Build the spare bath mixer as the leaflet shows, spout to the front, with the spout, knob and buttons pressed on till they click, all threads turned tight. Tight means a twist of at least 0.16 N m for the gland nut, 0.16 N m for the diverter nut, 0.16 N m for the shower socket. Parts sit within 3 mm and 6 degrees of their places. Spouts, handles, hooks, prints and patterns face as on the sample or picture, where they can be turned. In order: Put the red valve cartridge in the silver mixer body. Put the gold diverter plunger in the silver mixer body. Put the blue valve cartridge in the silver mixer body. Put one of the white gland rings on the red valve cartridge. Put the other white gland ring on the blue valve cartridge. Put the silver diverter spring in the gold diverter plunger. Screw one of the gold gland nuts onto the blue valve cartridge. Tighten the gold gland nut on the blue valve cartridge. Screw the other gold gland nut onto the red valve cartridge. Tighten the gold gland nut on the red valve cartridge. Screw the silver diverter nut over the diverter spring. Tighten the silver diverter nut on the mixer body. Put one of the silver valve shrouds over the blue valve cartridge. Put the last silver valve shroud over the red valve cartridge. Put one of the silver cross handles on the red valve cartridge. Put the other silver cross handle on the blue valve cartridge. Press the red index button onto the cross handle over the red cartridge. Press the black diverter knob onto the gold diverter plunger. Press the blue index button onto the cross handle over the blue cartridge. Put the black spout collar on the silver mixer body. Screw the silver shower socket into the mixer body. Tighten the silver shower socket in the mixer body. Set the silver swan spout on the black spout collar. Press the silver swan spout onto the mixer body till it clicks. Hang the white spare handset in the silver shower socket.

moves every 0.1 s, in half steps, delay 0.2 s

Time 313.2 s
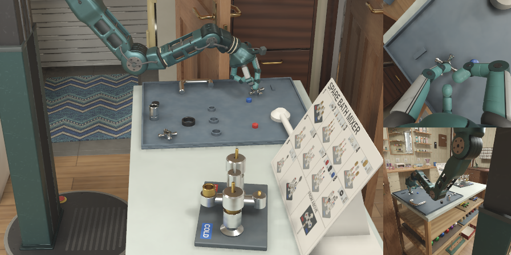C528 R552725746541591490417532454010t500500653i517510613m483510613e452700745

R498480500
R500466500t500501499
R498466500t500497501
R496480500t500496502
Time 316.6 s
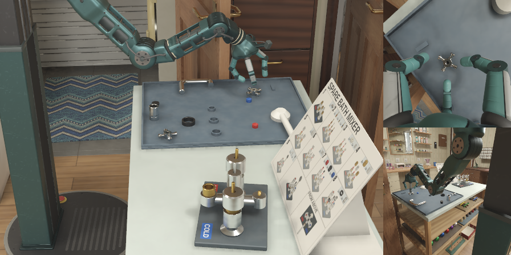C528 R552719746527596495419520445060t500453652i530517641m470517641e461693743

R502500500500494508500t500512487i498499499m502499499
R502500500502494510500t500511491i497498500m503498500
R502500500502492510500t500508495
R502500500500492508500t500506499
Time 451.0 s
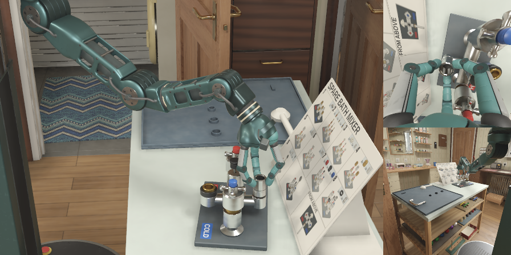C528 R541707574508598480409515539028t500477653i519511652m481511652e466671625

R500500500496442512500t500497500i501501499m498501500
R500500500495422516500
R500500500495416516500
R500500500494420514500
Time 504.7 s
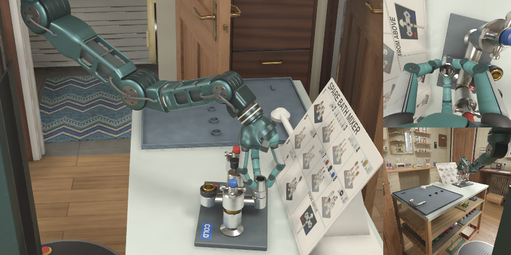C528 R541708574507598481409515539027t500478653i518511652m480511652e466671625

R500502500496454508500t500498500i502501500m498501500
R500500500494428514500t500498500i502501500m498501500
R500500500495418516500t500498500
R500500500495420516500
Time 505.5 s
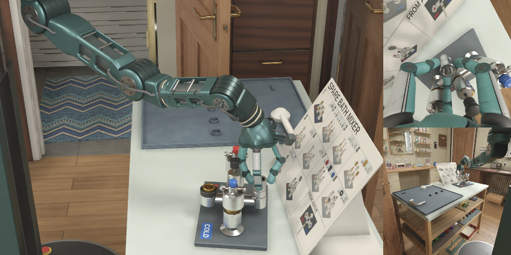C528 R541708574507598480410498457035t500473652i522513652m477513652e468656616

hold
R498500500500500500500
hold
Ri501500500
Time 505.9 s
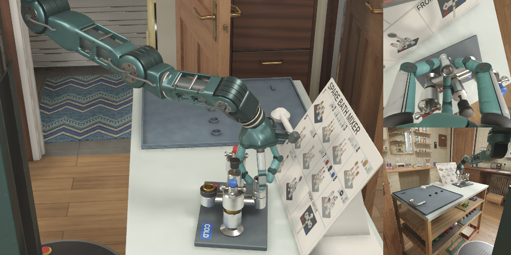C528 R541708574507598481415496448036t500474652i523513652m477513652e469651615

hold
Rt500504500i496498500m504498500
R500500500500502500500
Rt500504500
R500500500500504498500t500504500i496498500m499500500
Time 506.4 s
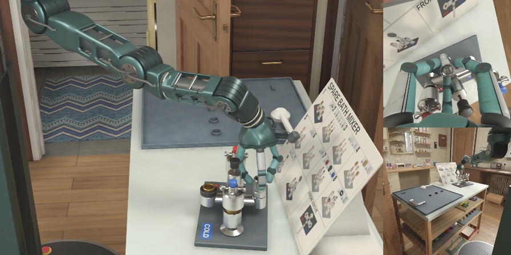C528 R541708574507598481414496448031t500476652i520512652m479512652e469651615

R502500500500520496500t500505500i500500501
R500502500504546492500t500503499i495497498m506496498
R500502500506566486500t500505497i492495496m511494496
R498502500505578484500t500506497i490494495
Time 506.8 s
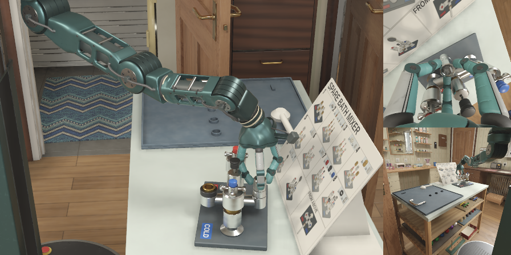C528 R541708574507598481407500463028t500479653i519511653m479512652e467658617

R500500500505582484500t500508496i489494494m510494495
R500500500505584484500t500509496i488493494m511494495
R500498500504574486500
R502498500502542490500
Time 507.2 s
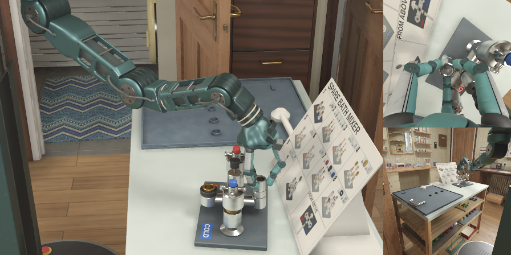C528 R541708574507598481403511522026t500479652i518510652m481511652e466670623

R502498500500514496500i489493495
Rt500509496i489493494
Rt500511495i487492493m513493494
R500500500t500507497i491494496m509495496
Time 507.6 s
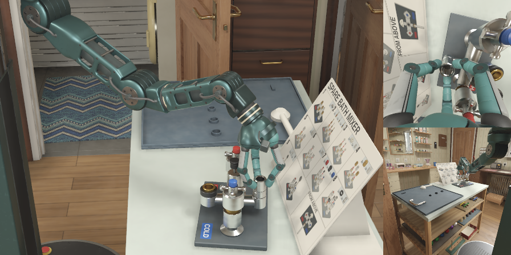C528 R541708574507598481409515540026t500479652i518510651m481511652e466671625

R500500500500498500500t500502499i498499499m502499499
Rt500499500i501500500m499500500
R500500500500498500500t500498500i501501500m499501500
R500500500498486502500t500498500i501501500m498501500
R500502500496456508500t500497500i502501500m498501500
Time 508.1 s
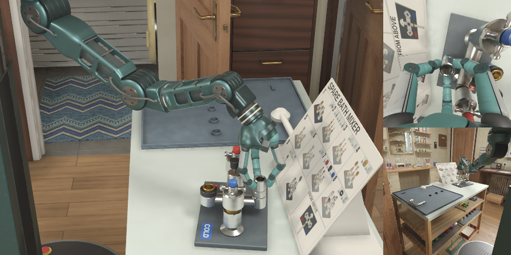C528 R541708574507598481409515539028t500478652i519511652m480511652e466671625

R498502500494430514500m498501500
R500500498495418516500
R500498498495420516500
R500498500496428514500
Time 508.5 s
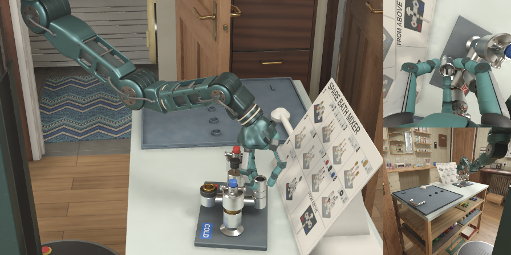C528 R541708574507598480400508503034t500475652i521512652m478513652e466667620

R500498500496436512500t500499500i501501500
R500498500496450508500
R500500500498474504500
hold
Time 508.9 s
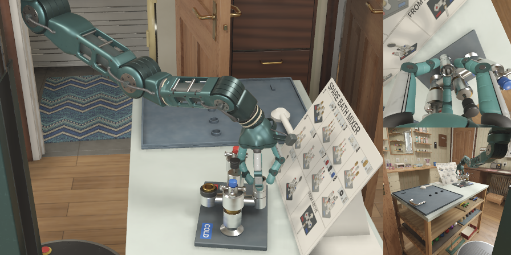C528 R541708574507598481411498454035t500474652i522513652m477513652e468653615

hold
R500500500500502500500t500502500i499499500m501499500
R500500500500504500500t500505500i497498500m504498500
hold
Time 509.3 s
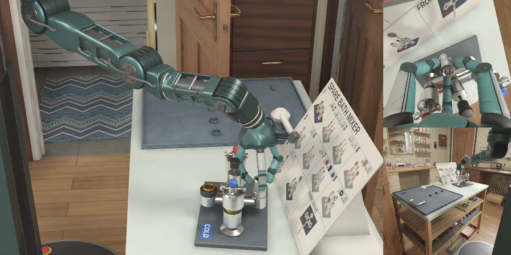C528 R541708574508598481415496448036t500473652i523513652m477513652e468651615

R500500500500508498500t500505500i497498500m504498500
R500500500502532494500t500505500i497498500m499500500
R500500500504558488500t500499500i496498500
R500500500506574486500t500502499i499499500m503499499
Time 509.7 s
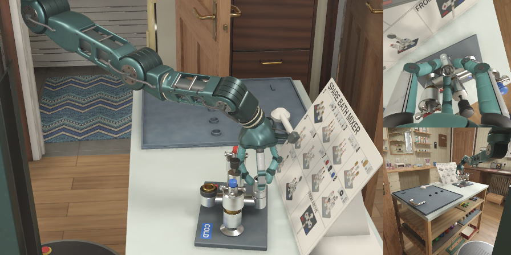C528 R541708574507598481412497453029t500478653i520511652m479512653e468656616

R500500500505580484500t500507497i493496497m511494496
R500500500505582484500t500514494i487492493m516491493
R500500502505584484500t500515493i484491491m517490491
R500500502504560488500t500511495i489494494m512493494
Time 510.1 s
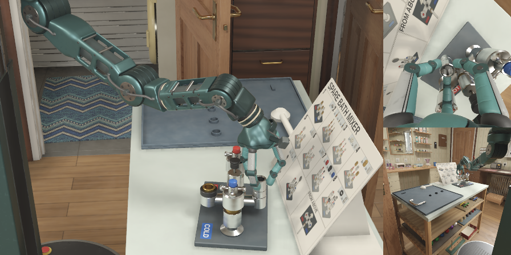C528 R541708573507598481401509506026t500479653i518511652m481511652e466669622

R500498502502526494500t500512495i489493494m513492494
hold
hold
Rt500513494i487492493m515491492
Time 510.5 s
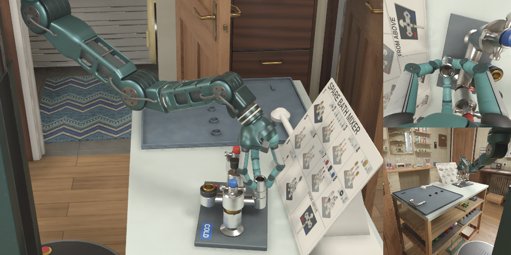C528 R541708573507598481410515540025t500479652i518510651m481511652e466671625

Rt500515493i485491492m517490491
R500498504t500512495i489493495m514491494
Rt500510496i491494496m512492495
Rt500512495i489493495m513492494
R500498504t500513494i487492493m515490492
Rt500515493i485491492m517489491
Rt500514494i486491493m515490492
Rt500506497i494496497m507496497
R500498504500498500500t500499500i501500500m499500500
R500498504500496500500t500499500
R500498504500496500500t500499500i501501500m498501500
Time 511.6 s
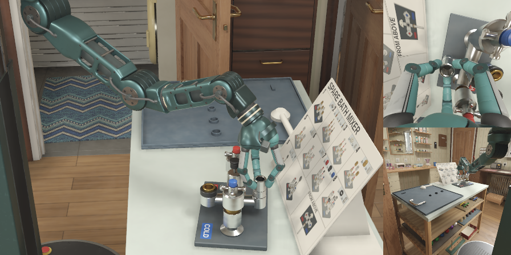C528 R541708574507598481409514539027t500478653i518511652m480511652e466671625

R500500502498474504500t500498500i501501500m498501500
R500500502496442512500t500497500i502501500m497502500
R498500500495422516500i502501499m498501500
R500500498493416516500
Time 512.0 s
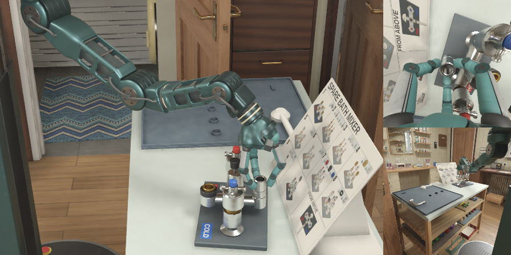C528 R541708574507598481402511519032t500476653i521512652m478513652e466670623

R500500498494422514500
R500498500496430512500t500499499
R500498500496440512500i500500501
R500500500496464506500t500499500
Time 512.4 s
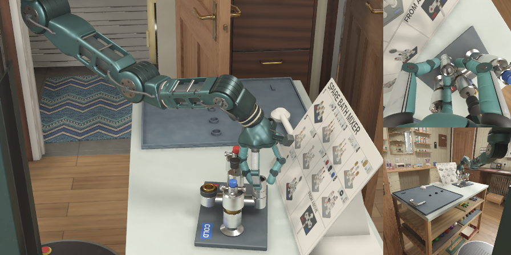C528 R541708574507598481407500462035t500474653i523513651m477513652e467659617

hold
hold
hold
hold
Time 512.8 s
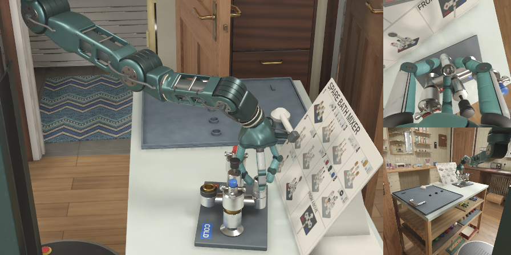C528 R541708574508598480415496448036t500473653i523513652m477513652e468653615

hold
R500500498
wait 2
Rt500501500
Rt500506500i496498500m504498500
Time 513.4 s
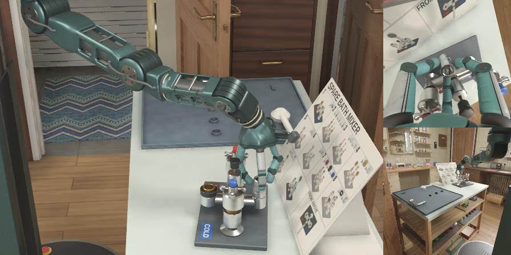C528 R541708574508598480415496448036t500473653i523513652m477513652e468652615

R500500500500502500500
Rt500506500i496498500m504498500
R500500500502508500500t500501499i496498500m499500500
R500500500504532494500t500502499i499499500m501499500
R498500500504558488500t500513494i485492492m516491492
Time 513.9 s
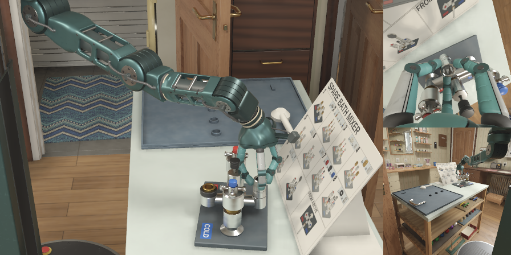C528 R541708574507598481413497450029t500478653i520511653m479512653e468653615

R498502500506574486500t500522489i476486484m527484484
R500500502505580484500t500527485i469482478m532482478
R500498502505584484500t500529483i467481475m534480475
R500498502505584484500t500531481i466480473m536479472
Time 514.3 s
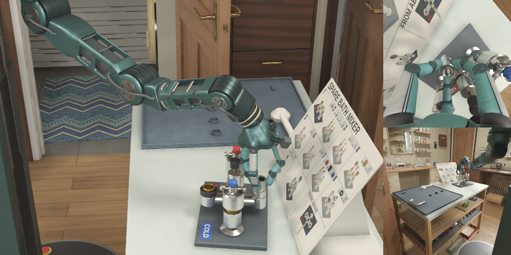C528 R541708573507598481400507498024t500480652i517510651m481511652e466667620

R500498502504560488500i467481474
R500498504500526492500
Ri467481475
hold
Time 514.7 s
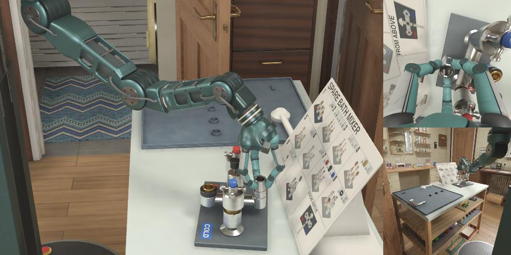C528 R541708573507598481409514539023t500480652i516509650m481511651e466670624

Rt500528484i470483479m533481477
Rt500513494i485491492m516490492
R500496502500498500500t500499500i499500500m500500501
R500498502500496500500i501500500m499500500
R502498502498496500500t500499500i501500500m499501500
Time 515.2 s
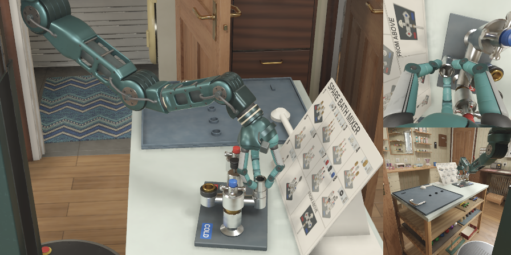C528 R541708573507598481409514540025t500479653i517510651m481511652e466671625

R502500502498496500500t500499499i501501499m499501499
R500500502500494500500t500498499i502501499m498501499
R500500502498472504500t500498499
R500500500494442512500m499500500
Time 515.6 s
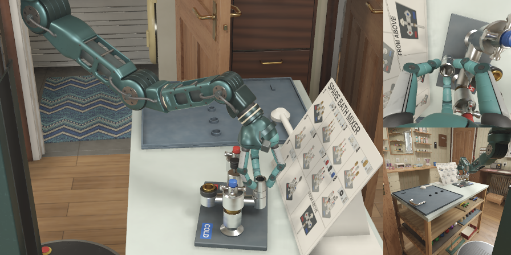C528 R541708574508598481408514537031t500476652i520512651m479512652e466671625

R500500500495424516500
R500498498495418516500
R500500498494422514500
R500500500496432512500i499499500
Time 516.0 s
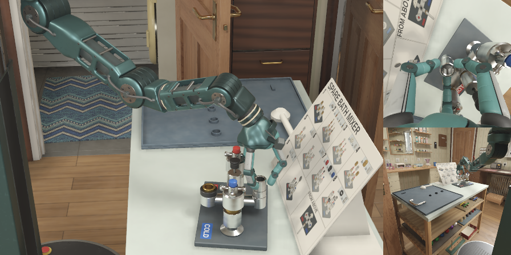C528 R541708574507598480401504487033t500475652i521512651m478513652e466665620

R500498500496442512500m501500500
R500498500496464506500t500499500
hold
hold
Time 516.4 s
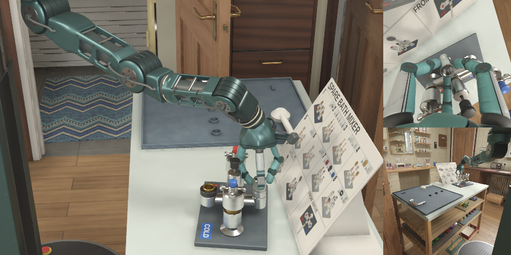C528 R541708574508598480414496448032t500475652i520512651m478512651e468652615

hold
Rt500503501i499499502m502499501
R500500500500502500500
R500500500502504500500t500504501m503498501
R500500500502508500500t500505500i496498500m499500500
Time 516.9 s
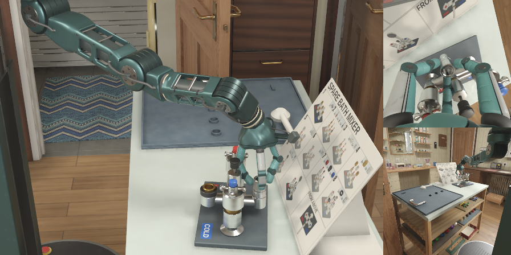C528 R541708574508598480414496448030t500476652i520512652m479512652e468653615

R500500500502532494500t500503500i499500500
R500500500504558488500t500510496i487493494m513492494
R498500500506574486500t500518491i478487487m524486487
R498500502505580484500t500525485i469482477m532482478
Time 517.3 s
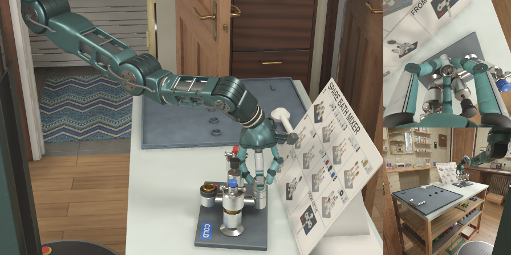C528 R541708574508598481405501469027t500479653i519511653m480511652e467661617

R498498502505584484500t500528483i466481474m534480475
R500498502505584484500t500529482i465480472m536479473
R500496502504560488500i466480473
R500496504500526492500
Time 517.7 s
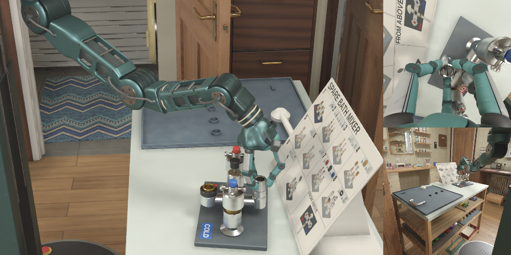C528 R541708573507598481405512529023t500480652i517510651m481511651e466670624

hold
hold
R500496502498498500500t500520489i477486485m525485485
R500496502498496500500t500505498i494496498m507496498
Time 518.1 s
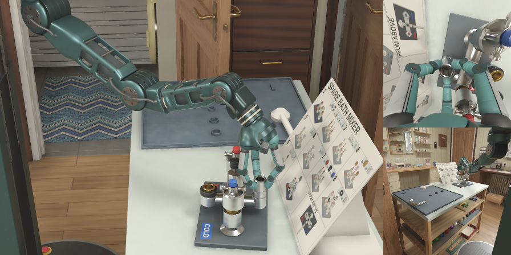C528 R541709573507598481410514540023t500480652i516509651m481511651e466671625

Rt500499500i501500500m500500501
R500496502500496498500t500499500m499500500
R500500502500496500500t500499499i501500499m499501499
R500500502498492502500t500498499i501500499m499501499
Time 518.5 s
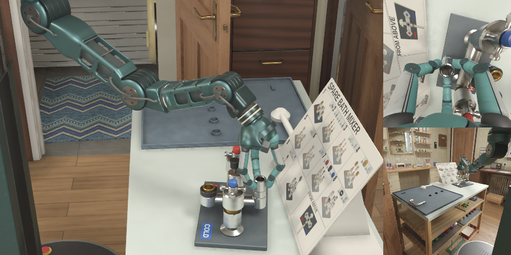C528 R541708573507598481409514539027t500478653i518511652m480512653e466671625

R500500502496464506500t500498499i502501499m498501499
R500500502494434512500t500498500
R500498500495420516500m499500500
R500498498495420516500m501500500
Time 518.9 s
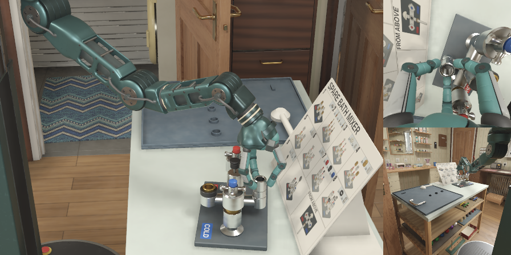C528 R541708574507598480401510513032t500475652i521512651m478513651e466669623

R500500498494426514500
R500500498496432512500i499500500
R500498500496446510500
R500498500498472506500t500499500i500500501m499500501
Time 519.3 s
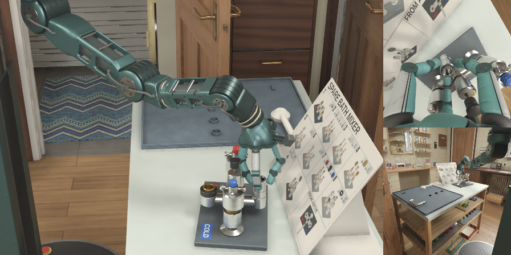C528 R541708574507598481409499459033t500475652i521512651m479512651e467657616

Ri501501501m499501501
Rt500499500
Ri501501501
Rt500504500i498499501m503498500
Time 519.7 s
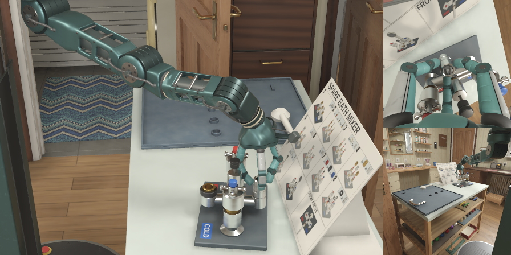C528 R541708574507598481415496448035t500474652i522513652m478513652e469650615

R500500500500502498500
Rt500504500i496498500m504498500
R500500500500502500500t500504500i496497500m499500500
R500500500500514498500t500499500i496497500
R500500500504542492500t500509496i489494494m512493494
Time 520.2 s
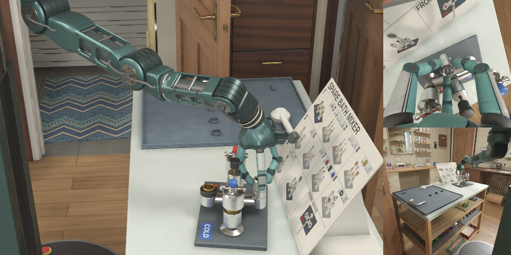C528 R541708574508598481414497449029t500477653i519511653m480512653e468652615

R498500500506564488500t500519491i478487486m524486487
R498500502506576486500t500525486i471483478m531482479
R500498502505582484500t500527484i469482476m533481476
R500498504505584482500t500529482i466480473m535479473
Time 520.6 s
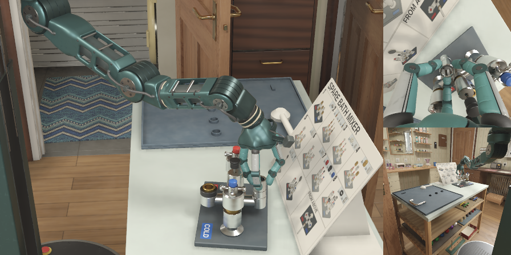C528 R541708573507598481401505488024t500479652i517510651m481511651e466665619

R500498504503578484500i467481474
R500496504502548490500m535479474
R502496504500518494500i468481475
hold
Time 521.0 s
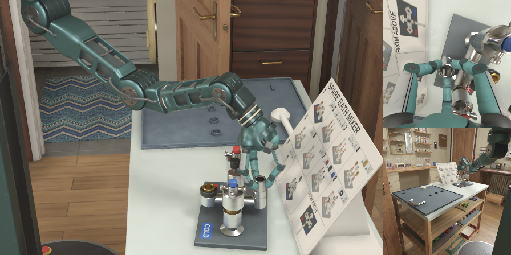C528 R541708573507598481409514538023t500480652i516509650m481511651e466671624

R502496504498500498500
hold
Rt500523487i475485483m528483482
Rt500508497i491494496m510494496
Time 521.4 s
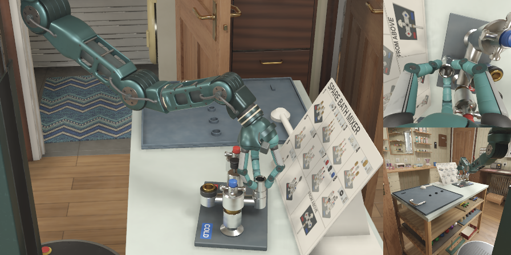C528 R541708573507598481409514540023t500480652i516509650m481511651e466671625

R502496504498498498500t500499500i500500501m500500501
R502498504498496500500t500499500i501500500m499500500
R502500502500496500500t500499499i501500499m499501499
R502500502500496500500t500499499i501500499m499501499
R500500502498490500500t500499499
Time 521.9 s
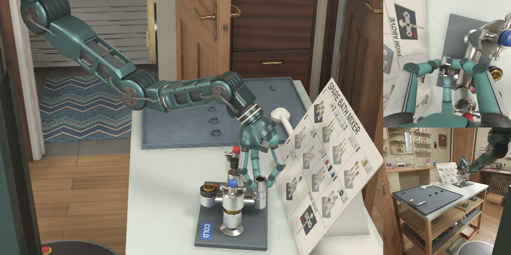C528 R541708573507598481409514539028t500477652i518510652m480512652e466671625

R500500502496464506500t500499500
R498500500496434514500m501500500
R500498500495420516500i499499499
R502498498494418514500
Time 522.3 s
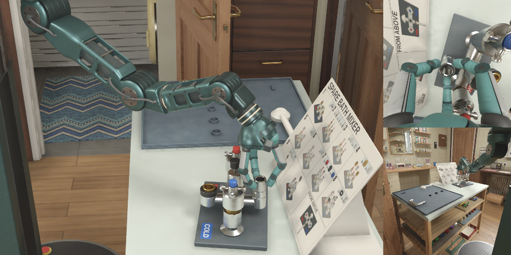C528 R541708574507598480403511521031t500476651i520511651m479512651e466669622

R502500500494426514500i498499499
R500498500494434512500
R500498500496448510500
R500498500498472506500
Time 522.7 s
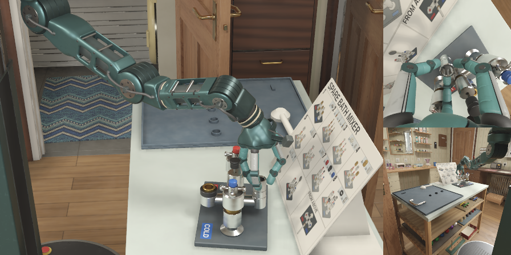C528 R541708574507598480407500464031t500476652i520512651m479512651e467658616

Ri498499499
hold
Ri497498499
Rt500503501i502501501m501499501
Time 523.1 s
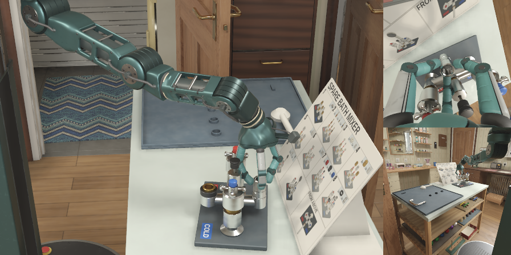C528 R541708574507598480415496448030t500476652i519511651m479512651e469651615

Ri503502502m498501502
R500500500500502498500t500504500m498501501
R500502500500504498500t500506497i493496497m508495496
R500502498502514498500t500513494i482490491m518490491
R498500498504540494500t500519490i475486485m525486485
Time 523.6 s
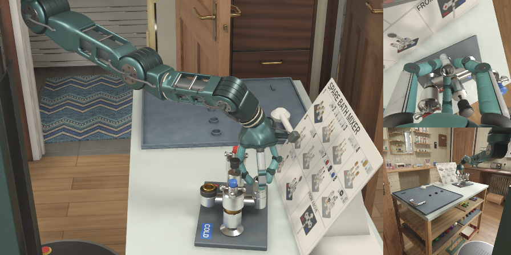C528 R541708574508598480414496448031t500478653i522513652m478513653e468652615

R498498500504564488500t500520489i476486485m524486485
R498498500505578484500
R498498500506582484500t500522488i473484482m526485483
R498498500505584484500t500525486i470482479m529483480
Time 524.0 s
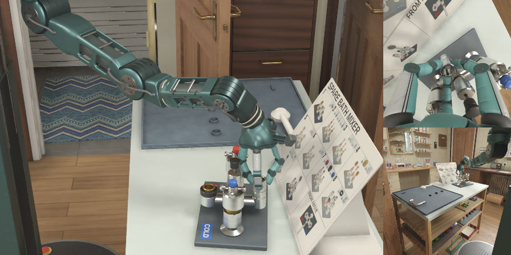C528 R541708574507598481402503480024t500480651i518511651m482510650e466665620

R498496500503578484500t500528483i468481476m532481476
R500496500502550488500i468481476
Ri468481477
Ri468481477
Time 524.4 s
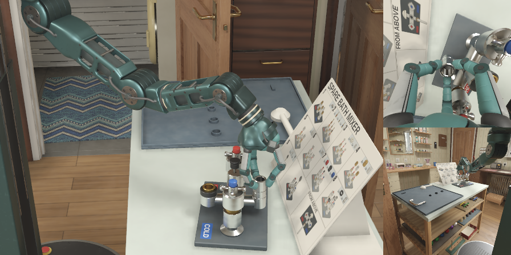C528 R541708574507598481408513537024t500480651i518510650m482510650e466671625

hold
R498496500t500521488i475485484m525485484
Rt500508497i491494496m509494496
R498496500498498498500t500499500i500500501m500500501
Rt500499500i501500500m499500500
